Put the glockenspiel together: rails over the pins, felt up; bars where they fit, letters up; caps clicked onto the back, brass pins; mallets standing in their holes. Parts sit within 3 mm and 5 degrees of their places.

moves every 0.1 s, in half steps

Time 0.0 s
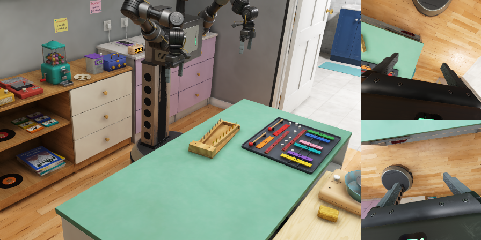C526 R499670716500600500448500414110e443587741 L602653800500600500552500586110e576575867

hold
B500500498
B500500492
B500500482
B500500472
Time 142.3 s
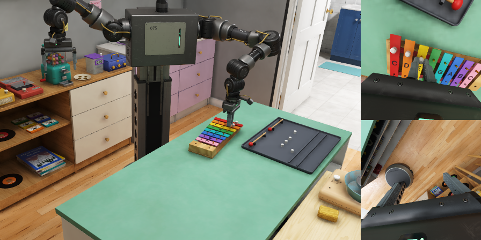C526 R376640645500600500405500469110e351556701 L571714676500600500451500413013e614616709

hold
hold
hold
L502502499
L503504498
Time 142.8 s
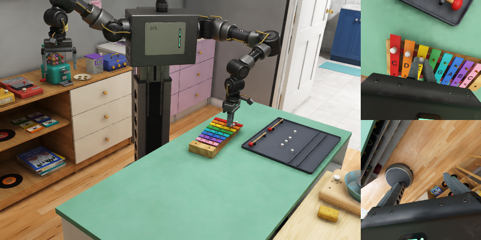C526 R377640645500600500405500469110e351556701 L571714676500600500451500413013e614616709

L502506499
L500508500
L500512500
L501514502
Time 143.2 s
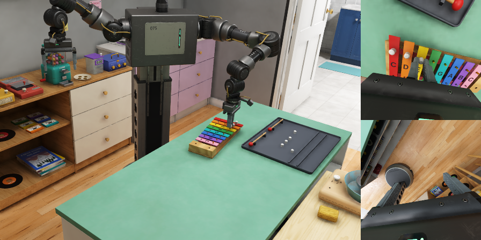C526 R377640645500600500405500469110e351556701 L572715676500600500451500413013e613617709

L501514502
L500514500
L500514500
L500514500
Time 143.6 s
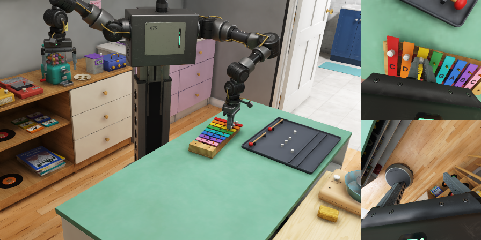C526 R376640645500600500405500469110e351556701 L572717676500600500451500413013e613619709

L500514500
L500512500
L500504500
L500496500
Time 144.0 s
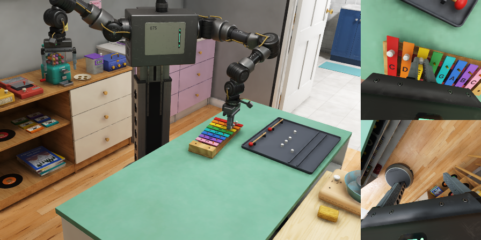C526 R376640645500600500405500469110e351557701 L572718676500600500451500413013e613619709

L500492500
L500490500
hold
hold
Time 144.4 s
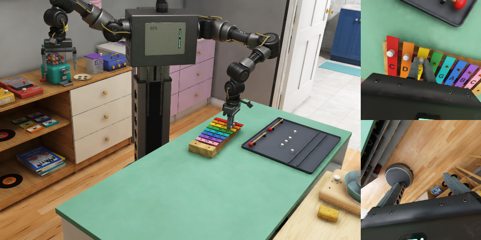C526 R377640645500600500405500469110e351556701 L572717676500600500451500413013e613619709

hold
hold
L500494500500500500510
hold
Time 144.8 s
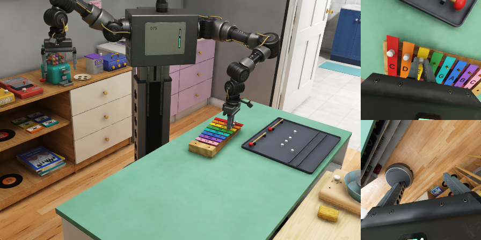C526 R377640645500600500405500469110e351556701 L572717675500600500451500413020e613619709

hold
L499500503
hold
hold
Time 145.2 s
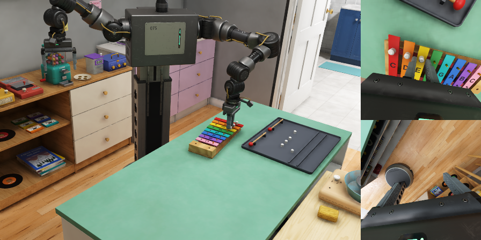C526 R377640645500600500405500469110e351556701 L572716676500600500451500413023e614618709

hold
hold
L500482500
L505462501500500500505
L533444504
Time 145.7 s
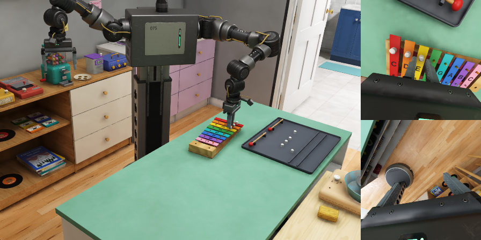C526 R377640645500600500405500469110e351556701 L572713676500600500451500413023e614616709

L563444513
L593460518e546462564
L609482521e547476570
L618496520
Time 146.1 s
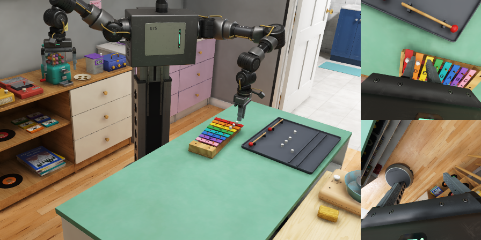C526 R376640645500600500405500469110e351557701 L587705679500600500451500413028e622609720

L619500519
L619500519
L620500521
L619500522
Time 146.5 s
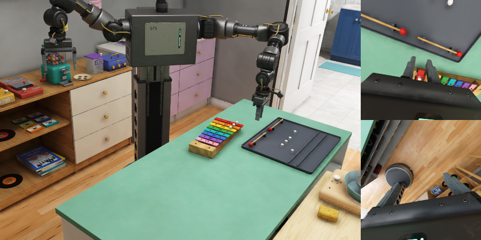C526 R376640645500600500405500469110e351557701 L610705682500600500451500413028e629610733

L619500522499502498500
L618500520
L618500520e508498526
L618500520e505496518
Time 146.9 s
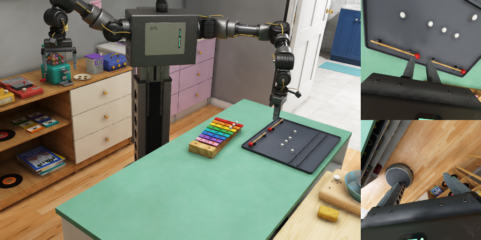C526 R377640645500600500405500469110e351557701 L633705686500600500450500413028e632610741

L617500518e501498506
L614508518
L604520516
L571542512e495538480
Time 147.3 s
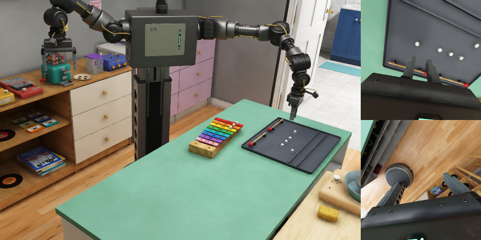C526 R376640645500600500405500469110e351557701 L655707690500600500450500413028e632611741

L538558506e495546480
L511556503e495540487
L501540502
L498520501
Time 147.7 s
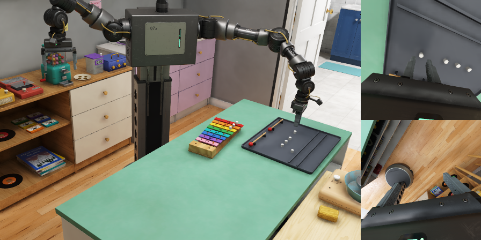C526 R377640645500600500405500469110e351556701 L660716691500600500450500413028e631619738

L498510501
L500502500500500500500
hold
hold
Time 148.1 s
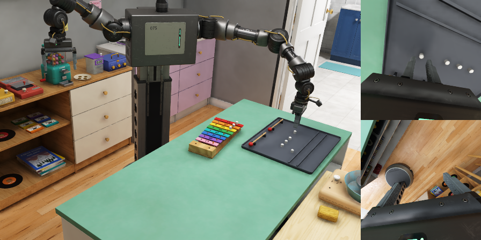C526 R377640645500600500405500469110e351556701 L660718691500600500450500413028e631619738

hold
L499512498
L499524498
L499536498
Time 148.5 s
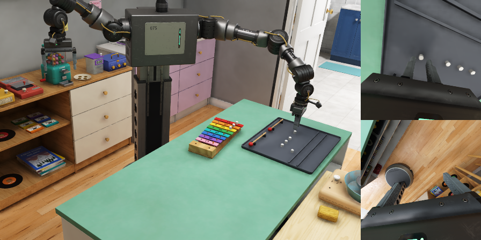C526 R376640645500600500405500469110e351556701 L660721691500600500450500413028e631621737

L499538498
L501530497
L500522500
L501512502
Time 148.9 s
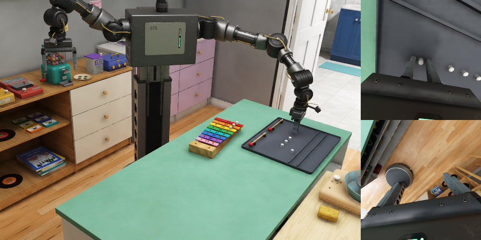C526 R377640645500600500405500469110e351556701 L660726690500600500450500413028e629625735

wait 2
L499500498
L500500500500500500472
hold
L500500500
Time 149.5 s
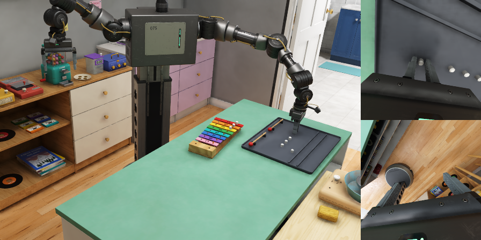C526 R377640645500600500405500469110e351556701 L660727690500600500450500413016e629625735

L500500500
hold
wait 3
L500482500
L500460500
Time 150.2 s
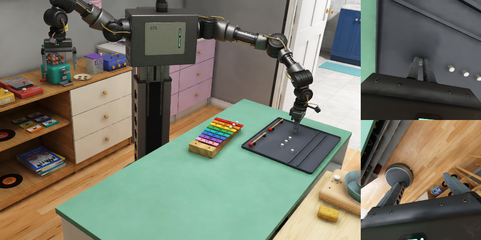C526 R377640645500600500405500469110e351556701 L660725690500600500450500413013e629625735

L496426498
L486408499
L457408490
L428428484
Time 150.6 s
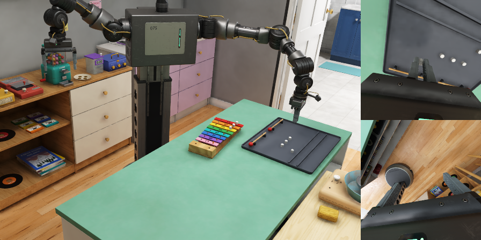C526 R377640645500600500405500469110e351556701 L655709689500600499450500413013e632615740

L401458476
L390482473e497482495
L382498471
L382500471
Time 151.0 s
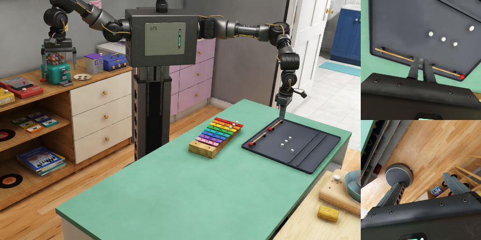C526 R377640645500600500405500469110e351557701 L637705685501600500450500413013e632611740

L380500472
L382500471
L384500470
L384500470
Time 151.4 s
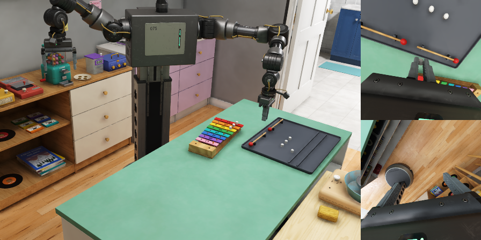C526 R377640645500600500405500469110e351557701 L611705678500600500450500413013e629612733

L382500471e469498437
L384498470e460494431
L384498470
L385498472
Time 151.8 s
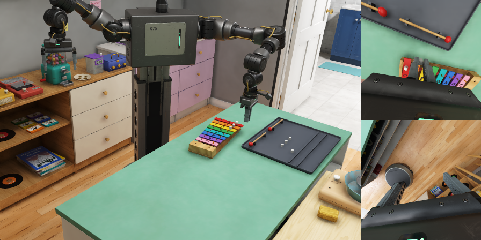C526 R376640645500600500405500469110e351557701 L589705673500600500450500413013e622612720

L386500471e443494424
L392504472e439490426
L416522479e447500440
L445540488
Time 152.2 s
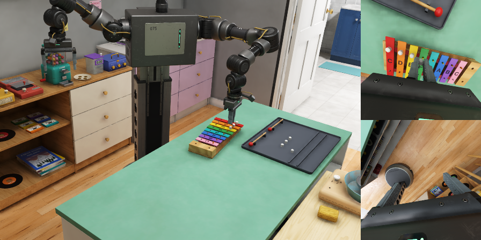C526 R376641645500600500405500469110e351557701 L570707668500600500450500413013e611611706

L474544494
L493534500
L502520499
L501510502
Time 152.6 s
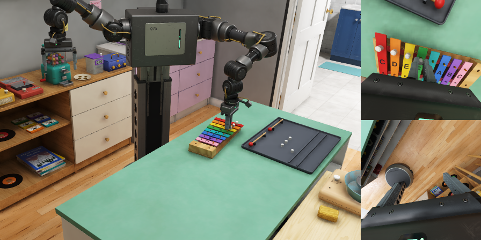C526 R377640645500600500405500469110e351557701 L568713667500600500450500413013e608616703

hold
L500500500
hold
hold
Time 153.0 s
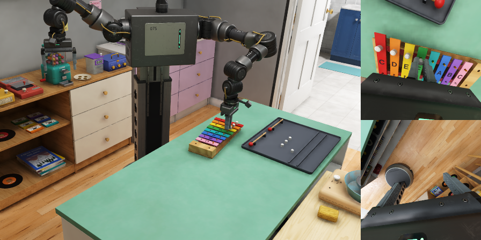C526 R376640645500600500405500469110e351557701 L568713667500600500450500413013e608616703

hold
hold
L500502500
L500504500
L500506500
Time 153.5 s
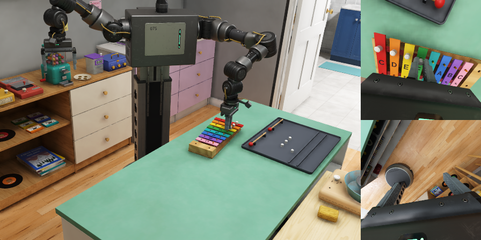C526 R376640645500600500405500469110e351557701 L568714667500600500450500413013e608616703

L502508499
L500510500
L500514500
L500514500
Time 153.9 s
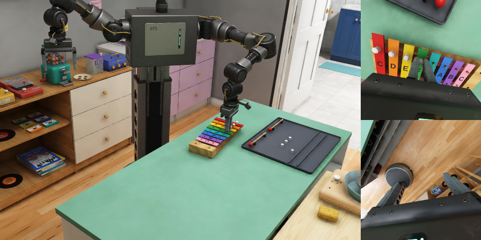C526 R376640645500600500405500469110e351557701 L568716667500600500450500413013e608618703

L500516500
L500514500
L500516500
hold
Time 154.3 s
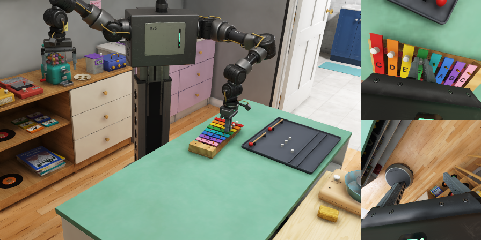C526 R376640645500600500405500469110e351557701 L568717667500600500450500413013e608619703

hold
L502504499
L502496499
L502492499
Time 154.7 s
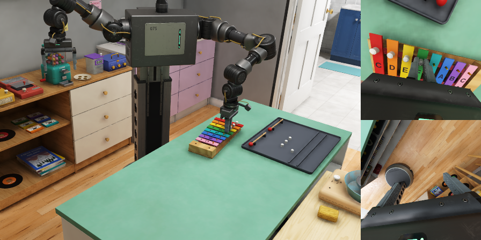C526 R376641645500600500405500469110e351557701 L568717667500600500450500413013e608619703

L500490500
L500490500
hold
hold
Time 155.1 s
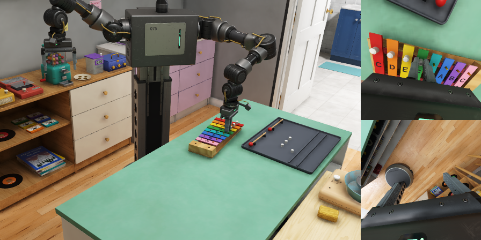C526 R376640645500600500405500469110e351557701 L568717667500600500450500413013e608619703

hold
L501496502500500500510
hold
hold
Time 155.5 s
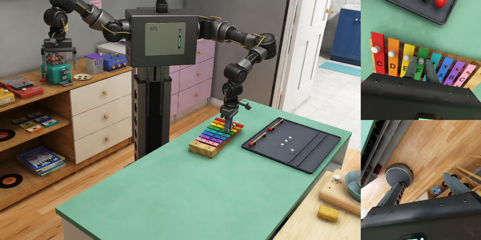C526 R377640645500600500405500469110e351557701 L568716667500600500450500413023e608618703

hold
hold
hold
L500500500
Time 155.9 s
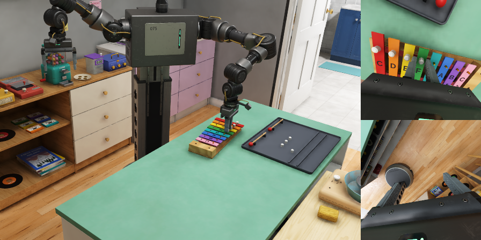C526 R377640645500600500405500469110e351557701 L568716667500600500450500413023e608618703

L500496500
L500480500
L507462500500500500505
L536448502
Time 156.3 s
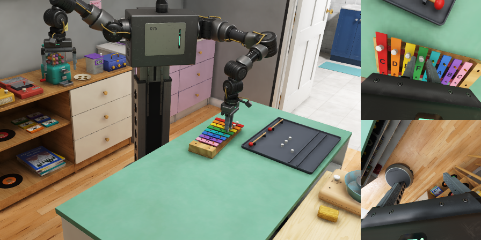C526 R376640645500600500405500469110e351557701 L569712667500600500450500413028e609616704

L567444505
L596462507e547468554
L615482508e546476556
L623498510
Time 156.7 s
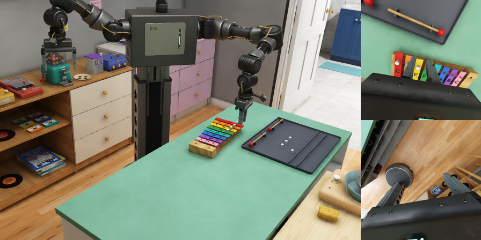C526 R377640645500600500405500469110e351557701 L588705669500600500450500413028e617610713

L625500509
L622500508
L621498506
L622500508
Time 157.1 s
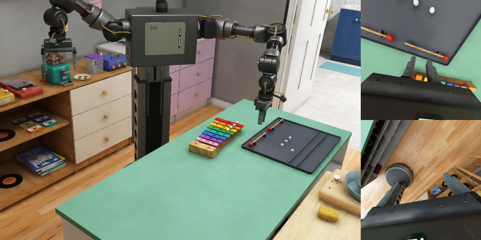C526 R376640645500600500405500469110e351556701 L611705670500600500450500413028e624610723

L623500510
L622500508
L622500508e505500509
L620508507e496504493
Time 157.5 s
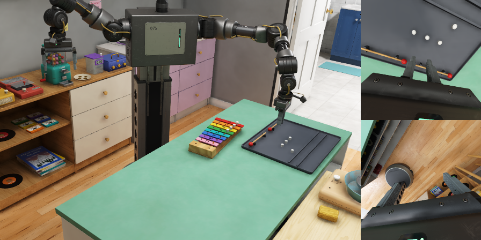C526 R377640645500600500405500469110e351557701 L635705672499600500450500413028e626610727

L610518506e494522485
L576542505e489544481
L541560504e490552483
L514556501
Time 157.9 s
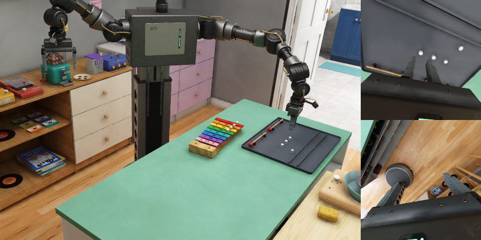C526 R377640645500600500405500469110e351557701 L649714673499600500450500413028e624617723

L504540500
L499520498
L498510501
hold
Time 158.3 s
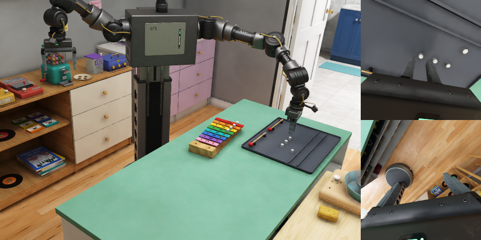C526 R376640645500600500405500469110e351557701 L649718673500600500450500413028e623620722

hold
hold
L499512498
L499526498
L497536499
